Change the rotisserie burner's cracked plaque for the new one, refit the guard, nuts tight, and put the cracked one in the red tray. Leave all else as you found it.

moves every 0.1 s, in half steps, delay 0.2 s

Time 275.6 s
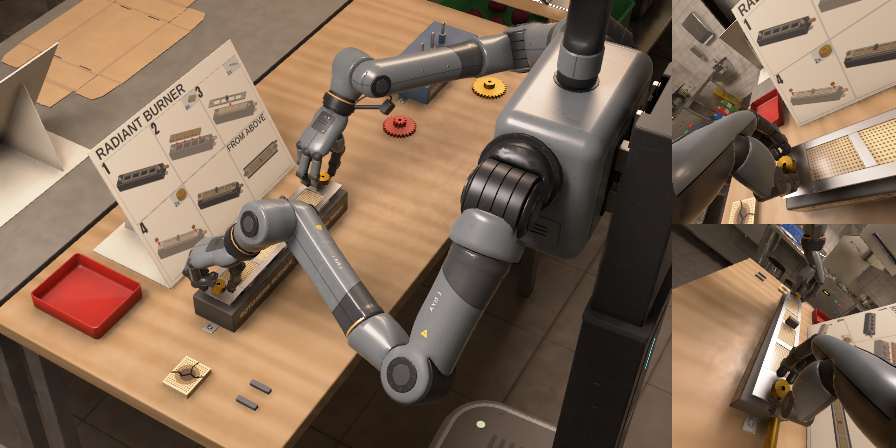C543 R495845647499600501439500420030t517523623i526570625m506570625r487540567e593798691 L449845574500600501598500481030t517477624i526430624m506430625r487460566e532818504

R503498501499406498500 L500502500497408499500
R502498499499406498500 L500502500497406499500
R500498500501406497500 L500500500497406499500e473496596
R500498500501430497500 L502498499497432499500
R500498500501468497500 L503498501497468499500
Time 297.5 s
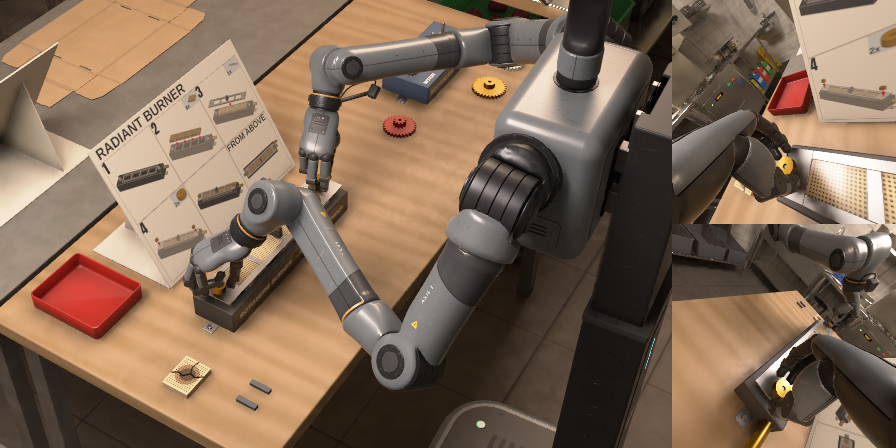C543 R495846647499600501482500402030t517524623i526570625m506570624r487540567e583794690 L448845574500600501596500527031t517477624i526430624m506430624r487460566e529821513

R500498500501420497500 L502498499499420498500e489502597
R500498500501456497500 L503500501497456499500
hold
hold
hold
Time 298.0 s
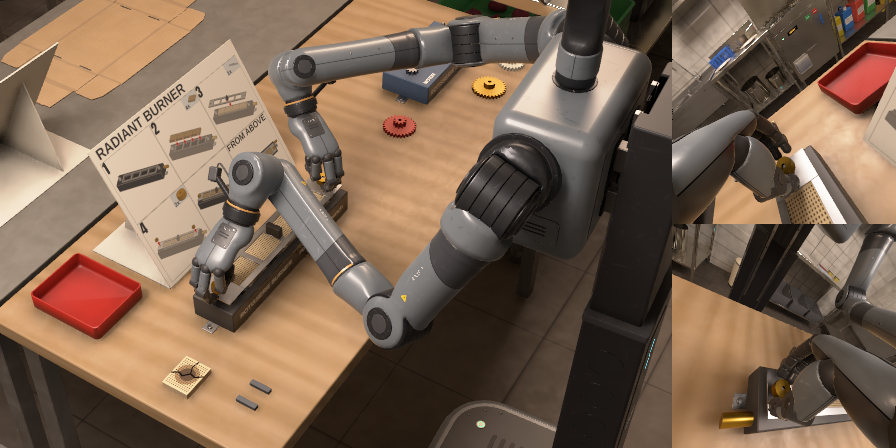C543 R495846648499600499551499414030t517524623i526570625m506570624r487540567e565789682 L448846574500600501555500584031t517477624i526430624m506430624r487460566e526823537

L500500500
Rt500501500i500497500m500499500 Lt500498500i500501500m500501500
Rt500505500i499494500m500495500 Lt500495500i500504500m500504500
Ri499494500 Lt500495500
Ri499493499m500495500 Lt500495500i500504500m500504500
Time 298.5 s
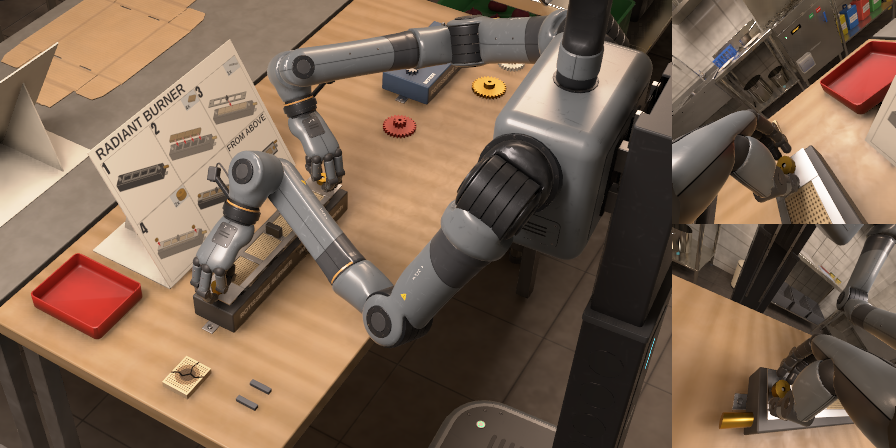C543 R495845648500600499552500414029t517524623i526570625m506570624r487540567e565789682 L448846574500600500554500584030t517477624i526430624m506430624r487460566e526823537

Rt500499500i499493500m500495500 Lt500501500i500504500m500504500
Rm500495500 Li500504500m500504500
Rt500506499i500498499m500498499 Li500505500m500502500
Rt501515497i500496498m500496498r500500497 Li500505500m500499500
Rt502522493i499493496m500494496 Lt500496499i500501499m500501499
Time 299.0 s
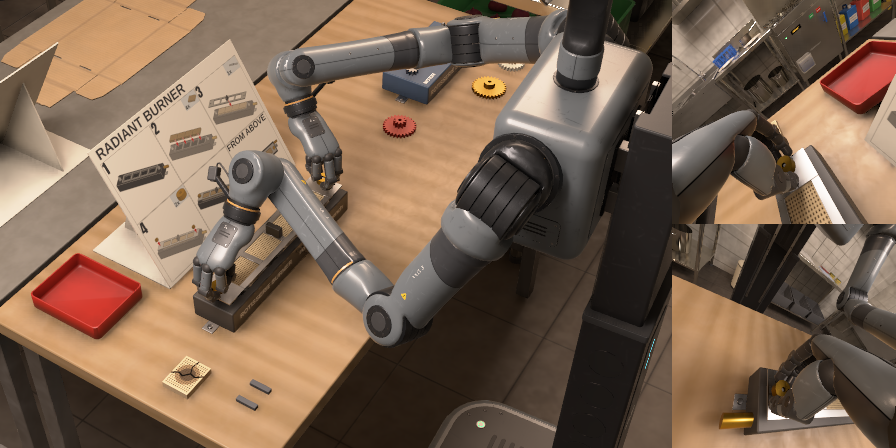C543 R495845647500600499552500414020t517525624i525561626m506563625r487540567e565789682 L448845574500600500554500584023t517475624i525436625m506436625r487460566e526823537

Rt502520494i499492497m500492497r500500497 Lt501489498i500503499m500504499r500500498
R499498498500502500500t502520494i499490497m500490496r500500497 L502500499500502500500t501489498r500500497
R501498497500532500500i499489497r500500497 L500498500500532500500t501489498i500505499m500505499
R498500496500570500500r500500497 L500500500500570500500t501488497i500506498m500506498r500500497
R498498496500590500500r500500497 L500498500501590502500t501486496i500506498m500507497r500500497
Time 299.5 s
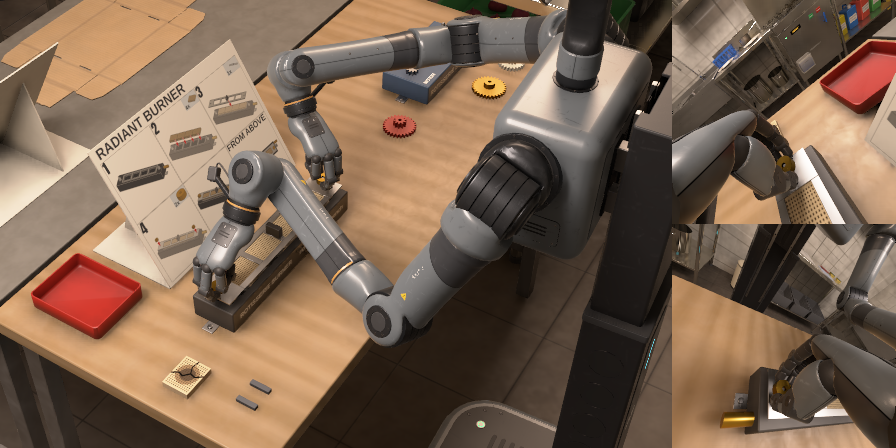C543 R495845648500600499551500414017t517529623i525562624m506564624r487540563e565789682 L448846574500600500555500584020t517473624i525438625m506436625r487460565e526823537

R499498498499594503500 L500498500501596502500t501484496i500506498m500508497
R497500499499596503500r500501497 L500498500500596500500t501483495i499508497m500509496r500500497
R496500500500596500500 L499498498500596500500t501482494e510472406
R496500500500596500500 L497498499501596502500r500499497
R496500500498596501500r500501499 L497498499503596501500
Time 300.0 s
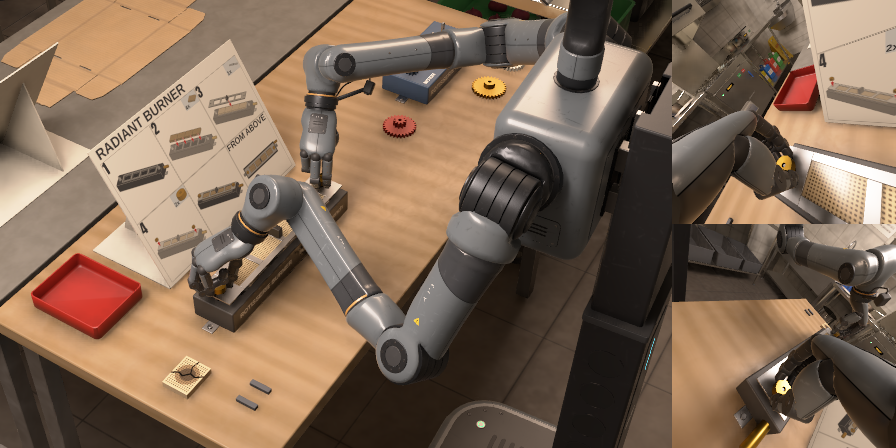C543 R495845647499600500476500403017t517529623i525561625m506563624r487540559e584795690 L449846574500600500598500521018t517472623i525439624m506437624r487460561e531822515

R496500502499596503500 L499498498503596501500
R496500502501596502500 L499498498501596502500r500499499
R496500502500594500500 L497498499500596500500
R496500502500596500500 L497498499500596500500
R496500502501596502500 L497498497502594499500t500482495r500499499e448448491
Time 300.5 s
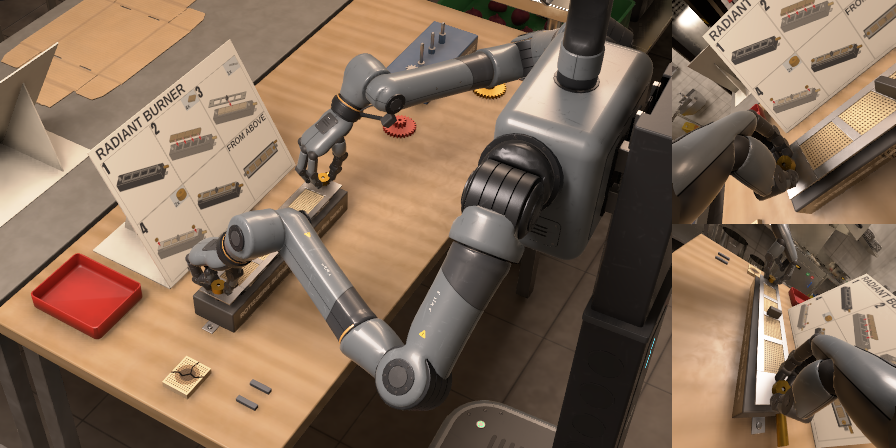C543 R495845647500600500409500458017t517529623i525561625m506563624r487542557e600804689 L449846574500600500577500437017t518472623i525439624m506437624r487459558e529810495

R496500502503596501500 L497498497502596499500
R497500503502596499500 L497498497500596500500
R497500503502596499500 L497498499500596500500
R500500504502596499500 L497498499502596499500
R500500504502596499500 L496498500502596499500
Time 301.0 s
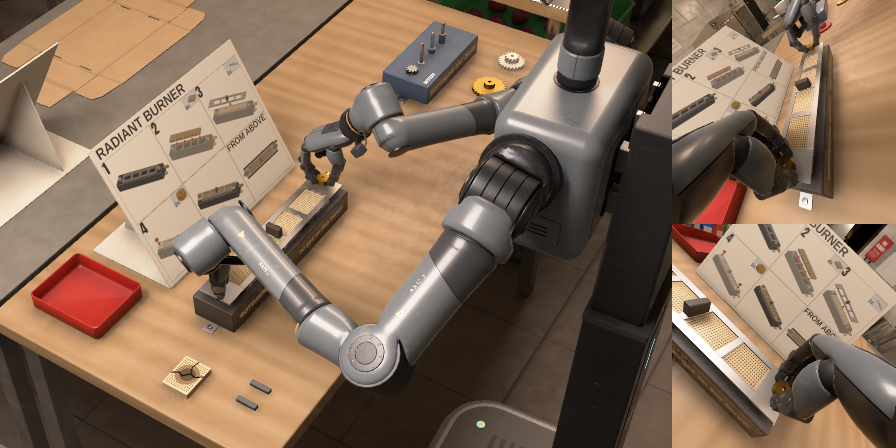C543 R494845647500600500415500552017t517529623i525561625m506563624r487542557e594820667 L450846574500600499491499400017t518471623i525439624m506437624r486457556e511796497

R500500504500596500500 L496498500500596500500
R500500504500592500500 L498498501498594501500
R500500504501562497500 L498496501498566501500
R501500502501526497500
L499496503500506500500
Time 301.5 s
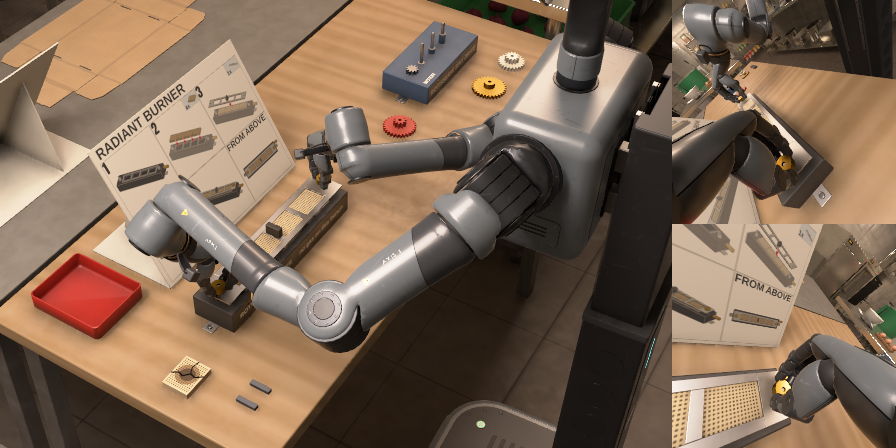C543 R494845647499600500478500598017t517528624i525560625m506563624r487542557e582823649 L449846573500600500423500437017t518471623i525438624m506437624r486457556e499793511

hold
hold
R501500502500488500500t501517495i499492497m500493497r500501500 L499498503500490500500t499486496i499508498
R503500501500474500500t500507498i500497499m500497499 L499498503500474500500t500494499i500503499m500504499
R503500501500446500500t500499500i500501500m500501500r500499500 L499498503500446500500t500501500i500499500m500499500
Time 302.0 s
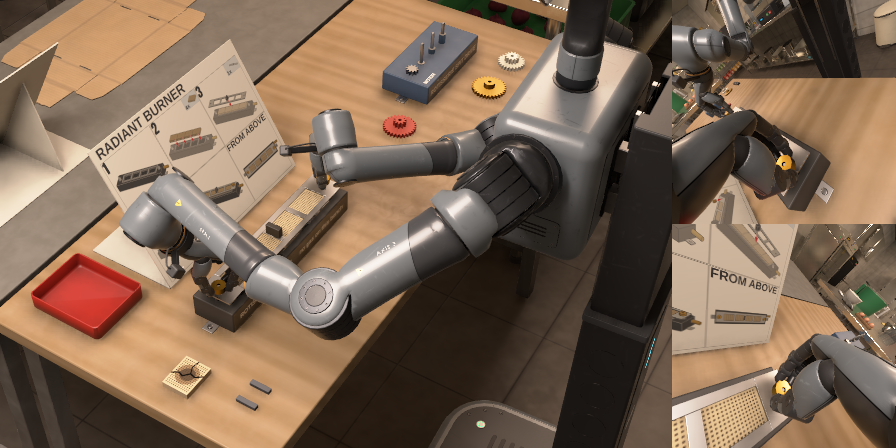C543 R494845647501600500490500599017t517528624i525560625m506563624r487542557e580822647 L449846573501600500416500446017t518471623i525438624m506437624r486457556e498792514

R500500500500418500500i500501500m500501500r500499500 L497498503500422500500
R502500499500406500500t500499500i500502500m500502500 L499498503500408500500t500502500i500498500m500498500
R504500498500404500500t499499500i500502500m500503500 L499498503500406500500t500502500i500498500m500498500
R504500498500402500500t499497500i500505500m500505500 L499498503500406500500t500503500i500497500m500496500
R501500497498402501500t499497499i501507500m500505500r500499505e551470580 L499500503503406501500t500503500
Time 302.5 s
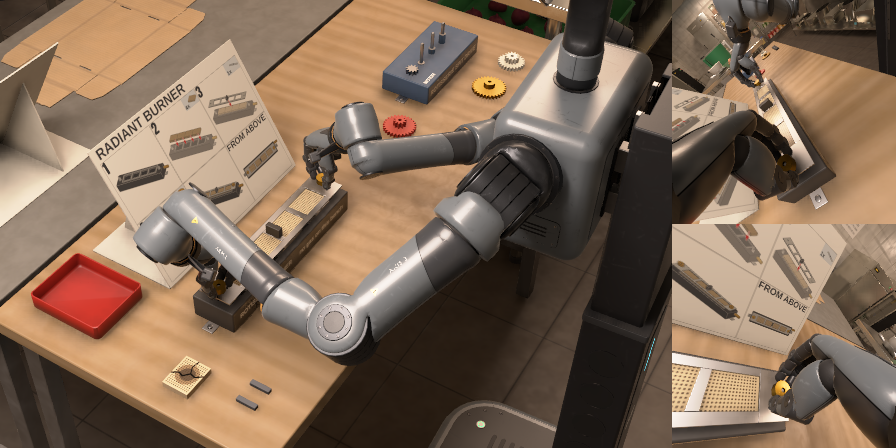C543 R494845647500600501441500581021t518525624i525562625m506564624r487542557e589823658 L449846574501600499455500411022t517473623i525435625m506435624r486457556e506795503

R503500497498404501500 L501500502503408501500
R503498497498404501500t499500500r500499505 L500500500500408500500e554526474
R500498496498402501500t500501500m500501500r500500506 L500500500500406500500t500499500i500499500m500499500r500501504
R501498497498402501500 L498500501501406502500t500499500i500498500r500501505
R502498499498404501500t500501500 L498502501501406502500r500501505
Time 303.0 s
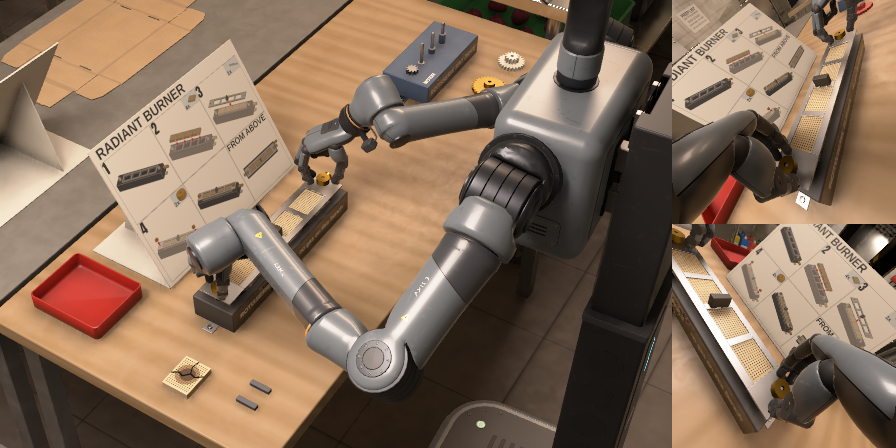C543 R494846647500600501400501498031t517522623i526570625m506570624r487540562e601812681 L449845574501600500547499412029t517477623i525432625m506431624r486457556e523802490

R502498499496404502500 L498502501500406500500r500501505
R504498500496404502500 L499502503500406500500r500501505
R503496501498406501500e445460514 L499500503498408501500r500501504
R502496499497406499500 L500502500497406499500
R501498497497404499500 L497502499497406499500
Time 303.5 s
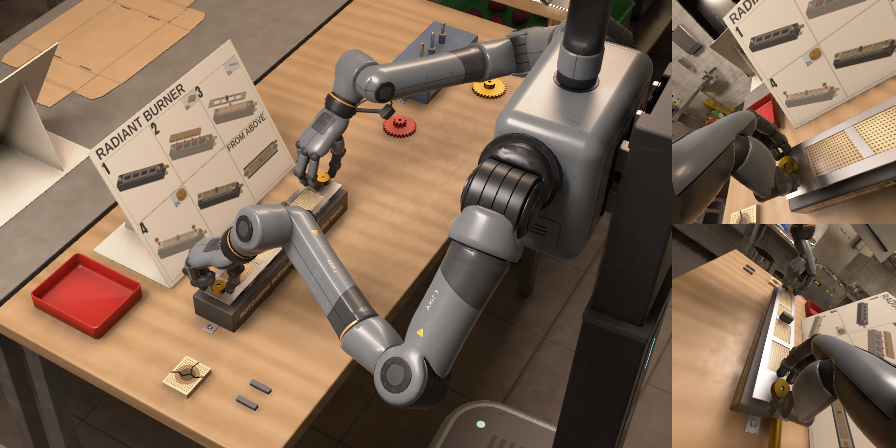C543 R495846647500600501431501427030t517523623i526570625m506570624r487541566e595799691 L449845574500600502596500471030t517476624i526431625m506430624r487459564e530814499

R501498497498404501500 L499502498497406499500
R501498497498404501500 L502502499497406499500
R503498497499406498500 L503502501497408497500
R502498499499412498500 L500500500497414497500
R500500500498444501500 L502500499497444499500e493500571
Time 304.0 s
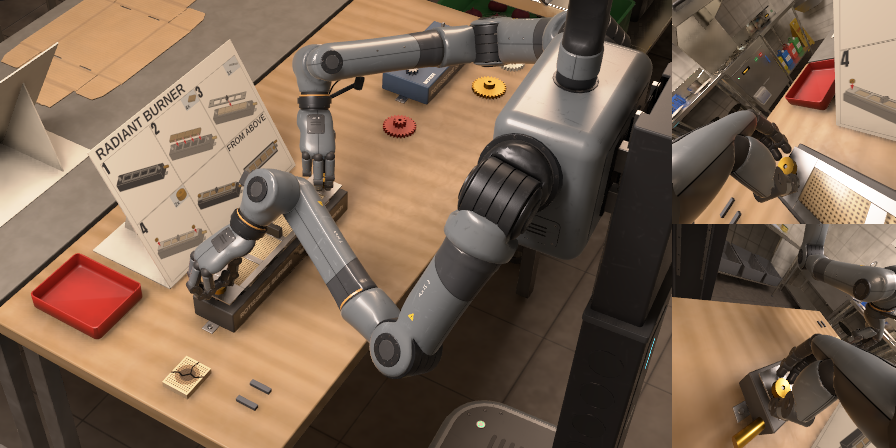C543 R495845648499600500512500401030t517523623i526570625m506570624r487541566e575792687 L448845574499600502584500555030t517477624i526430625m506430624r487460566e528823523

R501500497498478501500 Lr500500501
L504500500
hold
hold
hold
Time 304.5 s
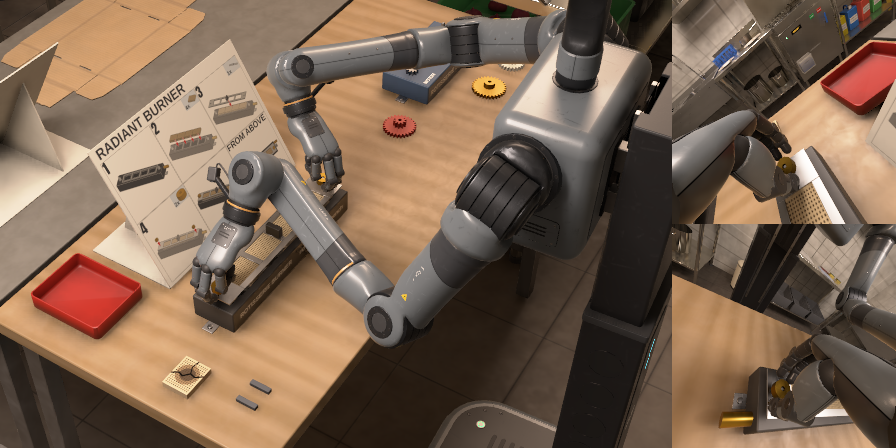C543 R495845648500600499552499414030t517523623i526570625m506570624r487541566e565789681 L448845574499600500554500584029t517476624i526430625m506430624r487460567e526823537

hold
R500500500
R500500500
hold
hold
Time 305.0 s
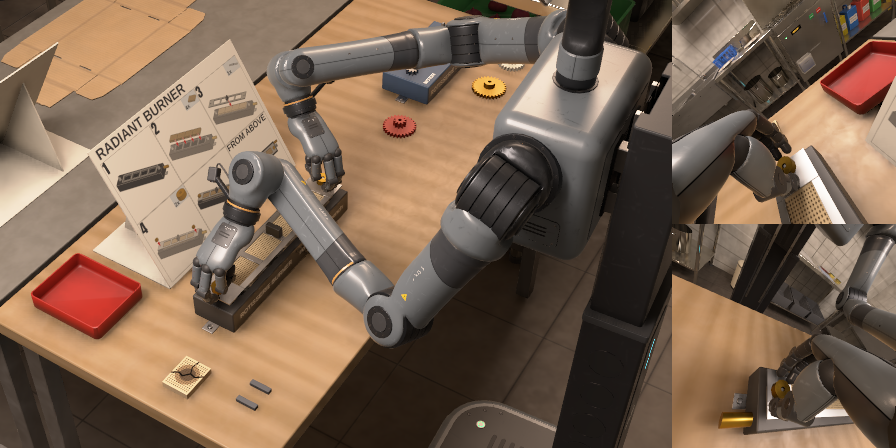C543 R495845648500600499552499414030t517523623i526570625m506570624r487541566e565789681 L448846574499600500554501584029t517476624i526430625m506430624r487460567e526823537

Rt500505500i499494500m500495500 Lt500495500i500505500m500505500
hold
Ri499494500m500495500 Li500505500m500505500
Rt500499500i499494500m500495500 Lt500501500i500505500m500505500
Ri499494500m500495500 Li500505500m500505500
Ri500499500m500498500 Li500505500m500500499
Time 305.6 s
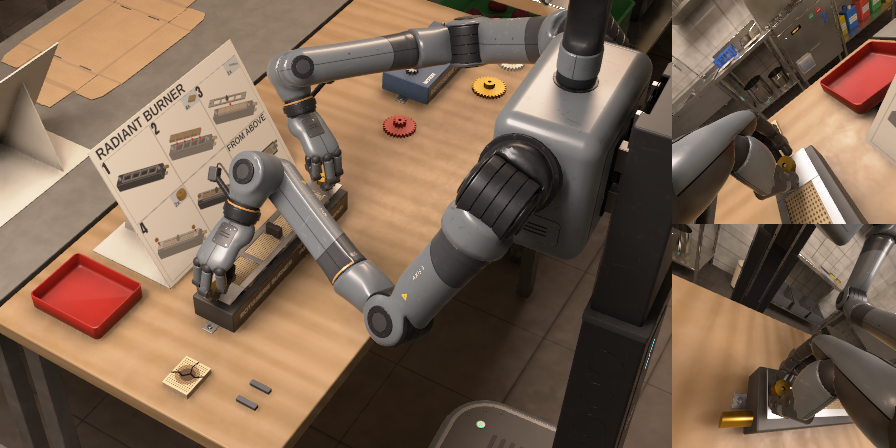C543 R495845648500600499552499414022t516526624i525565625m506565624r487541566e565789681 L448846574499600500554501584022t517474624i525435625m506435625r487460567e526823537

Rt501509498i500497498m500498499 Lt500495499i500501499m500502499
Rt501517496i500494498m500496498r500500497 L501500502t500487497i500503498m500504498r500500498
Rt502522494i499490497m500493497 Lt501486497i500504498m500506498r500500497
Rm500492496r500500497 Lt501489498
R499500498500522500500i499488496m500491496r500500497 L500498500500520500500t501489497i500505499m500506498r500500497
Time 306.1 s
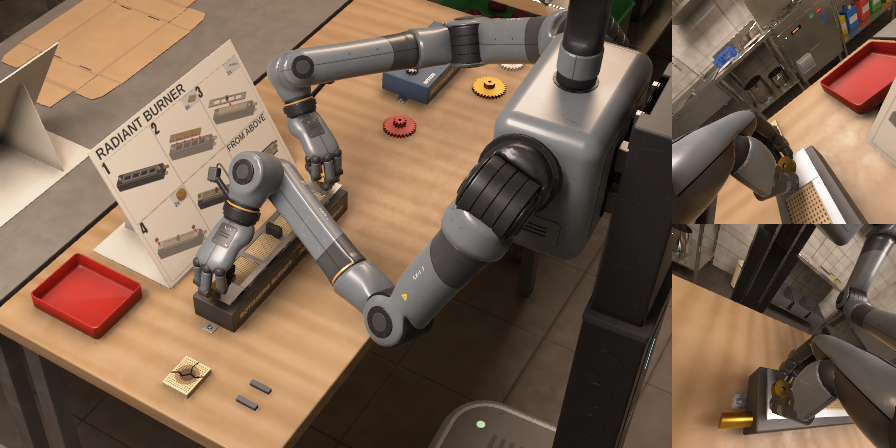C543 R495845648500600499552499414018t517528623i525562625m506563625r487541565e565789681 L448846574499600500554501584019t517473623i525438624m506437624r487460566e526823537

R499500498500560500500 L500498500500558500500t501487497i499506499m500507498r500500497
R499500498500586500500i499489496r500500497 L500498500500586500500m500507497r500500497
R499500498500594500500r500500497 L500498500500594500500t501486496i500506498m500508497r500500497e518494400
R497500499500596500500 L498500501500596500500t501484495i499507497r500500497
R497500499501596502500r500501497 L500498500503598501500t501482494i499508497m500509496
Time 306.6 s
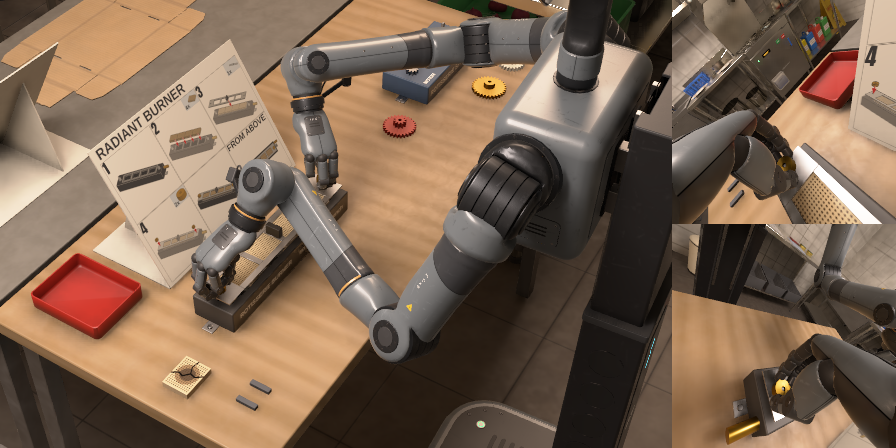C543 R495846647500600500508500400017t516528623i525561625m506563624r487541560e578794688 L449846574500600500586500551018t517472623i525439625m506437624r487460561e530824521

R497500499501596502500 L500498500503596501500t501481494m500509496r500499498
R496500500498596501500 L498498501501596502500r500499498e497456416
R496500502498594501500 L497498499500596500500
R496500502501594502500 L499498498500596500500
R496500500501596502500 L499498498503594501500r500499499
